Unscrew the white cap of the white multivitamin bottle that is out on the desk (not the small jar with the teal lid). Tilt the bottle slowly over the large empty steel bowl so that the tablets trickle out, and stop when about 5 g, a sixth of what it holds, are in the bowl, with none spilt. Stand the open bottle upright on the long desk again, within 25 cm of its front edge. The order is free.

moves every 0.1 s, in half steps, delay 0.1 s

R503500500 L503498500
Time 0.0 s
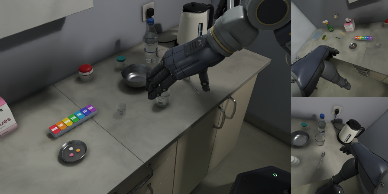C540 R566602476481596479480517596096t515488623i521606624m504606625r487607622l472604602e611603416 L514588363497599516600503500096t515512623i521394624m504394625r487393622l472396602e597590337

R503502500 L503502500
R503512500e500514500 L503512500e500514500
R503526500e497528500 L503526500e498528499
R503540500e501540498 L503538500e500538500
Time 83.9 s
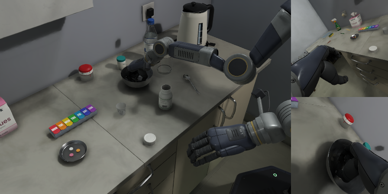C540 R484679485496600502408496540000t517535606i519555608m507543574r491540566l479539559e573624431 L535645363465593513593533514065t515493625i521414626m503413626r488413622l472411609e644646347

Rt500503500i500496500
Rt500504501i500496500
Rt500504500i500496499
Rt501500500i500499500
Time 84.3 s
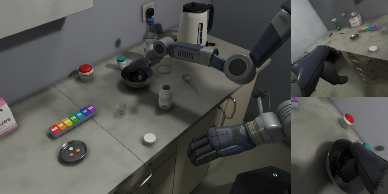C540 R484678485496600502408496540000t517536607i519553608m507543574r491540566l479539559e573624431 L535645363465593513593533514065t515493625i521414626m503413626r488413622l472411609e644646347

Rt501503498i501497498m500500499
Rt501504498i501496498m500500497r500500497l501500497
hold
Rm500500497
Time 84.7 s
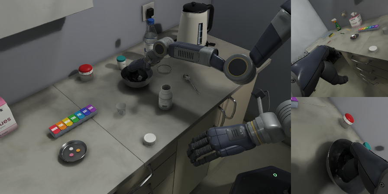C540 R484679485496600502408496540000t518538605i520551607m507543572r491540564l479539558e573625431 L535645363465593513593533514065t515493625i521414626m503413626r488413622l472411609e644646347

Rm500500497r499500497l500500497
Rm500500497
Rm500500497r500500497
Rm500500497r500501497l500501498
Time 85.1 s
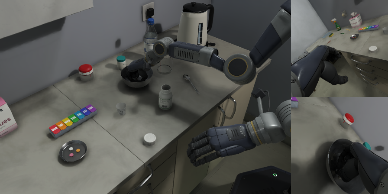C540 R484679485496600502408496540000t518539605i520550607m507543568r490540561l479539555e573625431 L535645363465593513593533514065t515493625i521414626m503413626r488413622l472411609e644646347

Rm500500497
Rm500501498
Rr500501499l500501499
Rm500501499
Rr500501499
hold
R504500498
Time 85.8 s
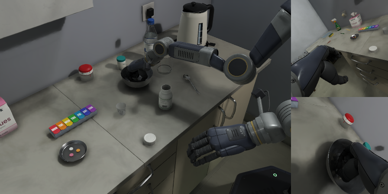C540 R484679485496600502408496540000t518539605i520550607m507544565r490542558l478541552e573625431 L535645363465593513593533514065t515493625i521414626m503413626r488413622l472411609e644646347

R504496498t500498500i499504500m500499504r500499502l501500502
R503488500t500493501i498510501m500500506r500499506l501499505
R502478501504496498500t500491502i498512501m500499505r500499505l500499504
R505470504507492495500i499509501m500498504
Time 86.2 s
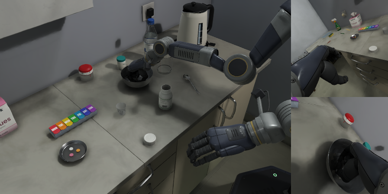C540 R484678485497600501408497540000t518537605i519554607m507544568r490541560l479540554e573625431 L535645363465593513593533514065t515493625i521414626m503413626r488413622l472411609e644646347

R506468508509490492500t500497500m499499504r500500502l500500502e489490498
R507470514511488494500m499500504r500500502e489490501
R508476518511486494500 L501498498
R510482516511488494500m500501501r500500502l500500501
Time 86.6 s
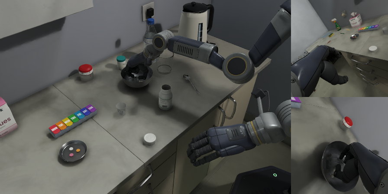C540 R485672487501600508406498533008t518530606i518563608m506543573r490541564l478540558e572623430 L535645363465593513593533514065t515493625i521414626m503413626r488413622l472411609e644646347

R508488512507494495500
R506492508503496497500l500500501
hold
Rl501499501
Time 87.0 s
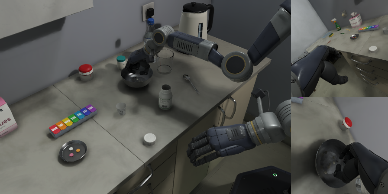C540 R486669490504599513404500527008t518530606i518563608m506543574r490541566l478540559e571623432 L535645363465593513593533514065t515493625i521414626m503413626r488413622l472411609e644646348

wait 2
R501502498502502501500t500501500i500499500
R500506500504504501500t500504499i500496499m500500498r500500498l500501498
R500512500511508499500t500501500i500499500m500501500r500499500l500501500
R498516499517510499500t500503499i500497499m500500499r500500499l500500499
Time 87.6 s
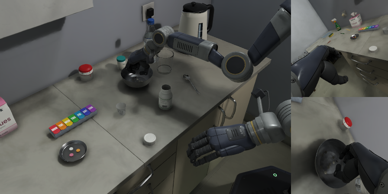C540 R486670491504599515404500528007t518532606i518562608m506543574r490541566l479539559e571623432 L535645363465593513593533514065t515493625i521414626m503413626r488413622l472411609e644646348

R498520499517510499500t500499500i500499500m500500501r500500501l500500501
R499520502514510499500t500502499i500497499m500500499r500500499l500500499
R500520500508506499500t500499501i500501501m500500501r500500501l500500501
R501518498
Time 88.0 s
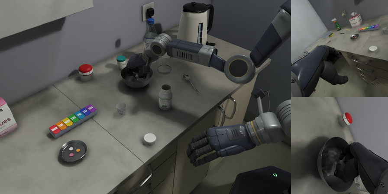C540 R485674491507596525406497535004t518533606i518560607m506543573r490540565l479539559e573625431 L535645363465593513593533514065t515493625i521414626m503413626r488413622l472411609e644646348

R503512500
R503506500m500500501
R503506500
R501506498
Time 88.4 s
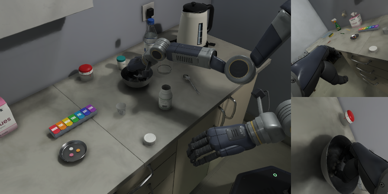C540 R485678491507596527407497536005t518533606i518562608m506543574r490540566l479539560e574625431 L535645363465593513593533514065t515493625i521414626m503413626r488413622l472411609e644646347

hold
R503504500
hold
hold
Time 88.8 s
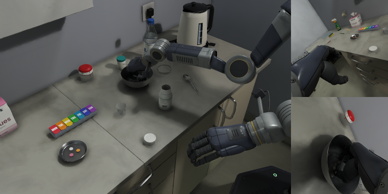C540 R485678491507596527407496536005t517533606i518561608m506543574r490540566l479539560e574625431 L535645363465593513593533514065t515493625i521414626m503413626r488413622l472411609e644646348

hold
hold
hold
Ri499500500
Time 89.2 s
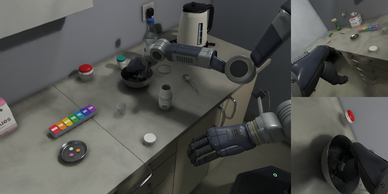C540 R485678491507596527407496536005t517533606i518561608m506543574r490540566l479539560e574625431 L535645362465593513593533514065t515493625i521414626m503413626r488413622l472411609e644646348

hold
hold
R504504498
Rt500502501i500498501
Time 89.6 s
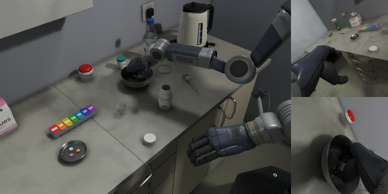C540 R485678491507596527407496536005t517533606i518561607m506543574r490540566l479539560e574625431 L535645362465593513593533514065t515493625i521414626m503413626r488413622l472411609e644646348

Rt500504501i500496501
hold
R503504500t500503500i500496500
Rt501500500i500499500
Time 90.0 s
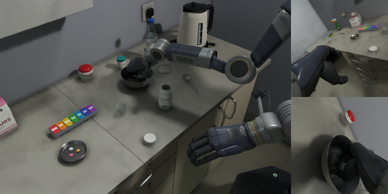C540 R485678491506596527407496536000t517536606i518559608m506543574r490540566l479539560e574625431 L535645362465593513593533514065t515493625i521414626m503413626r488413622l472411609e644646348

Rt501499499i501498499m500500499r500500499l500500499
Rt501501498i501496498m500500497r500500497l500500497
Rl501500497
Rm500500497r500500497
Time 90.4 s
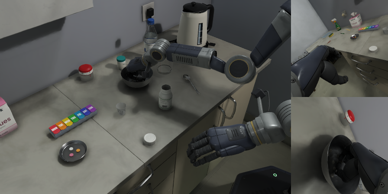C540 R485678491507596527407496536000t518536605i519556607m506543573r490540565l478539559e574625431 L535645363465593513593533514065t515493625i521414626m503413626r488413622l472411609e644646348

Rt500502500i500498500m500500497r500500497l501501498
Rm500500497l500500498
Rm500500497r500500497l500500498
Ri500498500m500500497r500500497l500500498
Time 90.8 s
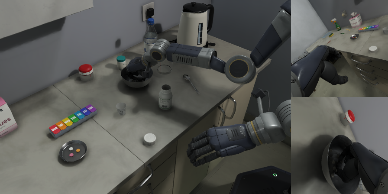C540 R485678491507596527407496536000t518537605i519555606m506543569r491540561l479540556e574625431 L535645362465593513593533514065t515493625i521414626m503413626r488413622l472411609e644646348

Rt500502499m500500497l500501498
Rm500501498r499501498
Ri500497499m500501498l500501499
Rr499501499l500501499
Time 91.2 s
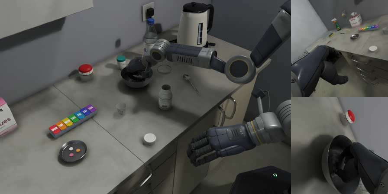C540 R485678491507596527407496536000t518537605i519555607m506544566r490540558l479540553e574625431 L535645362465593513593533514065t515493625i521414626m503413626r488413622l472411609e644646348

Rr500502499
Rt500499502i499504503m500499509r500499507l501498506
Ri499505503
Ri499505503
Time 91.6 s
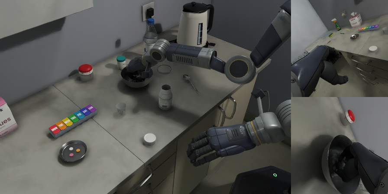C540 R485678491507596527407496536000t518539605i519553606m506544566r490541559l478541553e574625431 L535645363465593513593533514065t515493625i521414626m503413626r488413622l472411609e644646348

Ri499504502l500500502
Ri499504502m500501502r500500502l500500501
Rl500500501
Rm500500501
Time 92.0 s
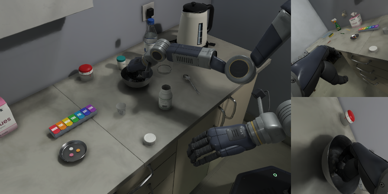C540 R485678491507596527407496536000t518538606i519556607m507543573r490540565l479539559e574625431 L535645362465593513593533514065t515493625i521414626m503413626r488413622l472411609e644646348

Ri499503503
hold
R503502500t499498502
R503500500
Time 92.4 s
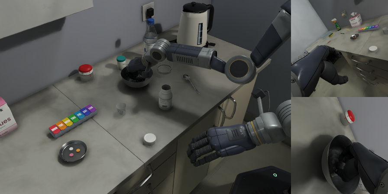C540 R485678491506596527407496536000t518538606i519557608m507543574r490540566l479539560e574625431 L535645362465593513593533514065t515493625i521414626m503413626r488413622l472411609e644646348

R503496500
R503492500i500502502
R502488501t500500499i500501501
R502482501t500501499i500499500
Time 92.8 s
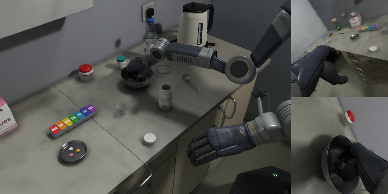C540 R485677491507596527407497536000t517537608i518559610m507543574r490540566l479539560e574625431 L535645363465593513593533514065t515493625i521414626m503413626r488413622l472411609e644646348

R503478500i500498498
R503480497i500498498
R501482498
R503486500
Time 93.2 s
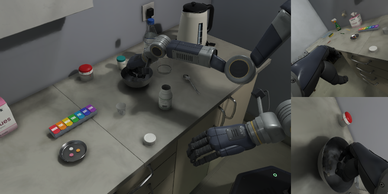C540 R485674491507596527407497536000t517537607i518557608m507543574r490540566l479539560e574625430 L535645363465593513593533514065t515493625i521414626m503413626r488413622l472411609e644646348

R503488500
hold
hold
hold
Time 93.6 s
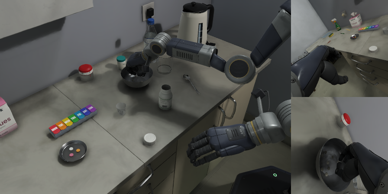C540 R485672491507596527407497536000t517538607i518557608m507543574r490540566l479539560e573624430 L535645363465593513593533514065t515493625i521414626m503413626r488413622l472411609e644646347

R501498498500498500500t500495500i499504500
R503498497499494502500
R502498494496488502500
R502498494493482499500
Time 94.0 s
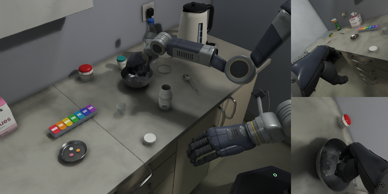C540 R485672491506596526406497533003t517534607i518560608m507543574r490540566l479539560e574625430 L535645363465593513593533514065t515493625i521414626m503413626r488413622l472411609e644646348

R502498494490478499500e492494506
R502500491489474501500
R502502491486470501500
R502502494486468501500
